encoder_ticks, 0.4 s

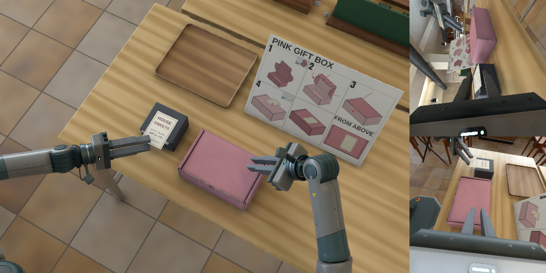R joints 67 37 -48 85 -81 86 -45, 687 -143 145, 3 67 -74, 100 -4 0, 16. L joints 43 67 -64 121 -158 7 -33, 621 195 84, 67 -71 -21, -30 0 -96, 32. Torso joints 609. Base. Camera 200 -267 1486, 34 20 -92, 45 -89 -3
2816,2466,1507,3017,1126,3030,1539,16,2541,2807,1314,3426,256,2128,1667,32,609,0,0,2048

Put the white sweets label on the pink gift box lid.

2815,2466,1507,3018,1127,3030,1539,16,2548,2785,1318,3418,304,2148,1613,32,610,0,0,2048
